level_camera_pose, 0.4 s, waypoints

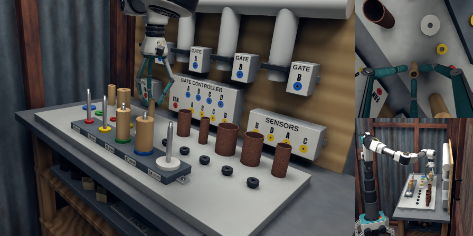R -64 251 887, 0 100 0, -97 0 23, 32, tips 0 -23 199, 19 11 199, -19 11 199. Base. Camera 1196, 2 32 95, 100 -7 0
R484563472500600500403500523032t500500500i500500500m500500500 B500500500

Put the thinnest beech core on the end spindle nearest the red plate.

R484563472500600500403500523025t500505500i496498500m502499500
